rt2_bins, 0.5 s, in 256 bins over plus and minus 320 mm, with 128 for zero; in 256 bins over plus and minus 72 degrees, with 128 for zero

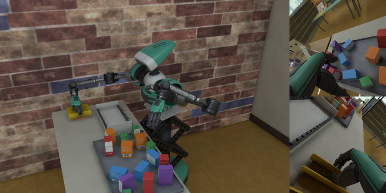R 563 -299 872, 0 -1 -100, 12 99 -1, 16, tips 15 31 124, 24 63 126, 6 63 125, -10 40 66, -21 39 60. L 299 402 1086, -1 1 -100, -87 -50 0, 96, tips 15 12 123, 21 -106 124, 4 -106 125, -13 -107 122, -28 -104 102. Base. Camera 1004 1550 1914, -44 -78 -44, -87 49 0

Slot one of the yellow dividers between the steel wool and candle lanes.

0 128 128 128 128 128 128 254 128 131 128 128 124 128 128 125 128 128 128 128 128 128 128 128 128 128 128 128 128 0 128 128 128 128 128 128 128 128 128 128 128 128 128 128 128 128 128 128
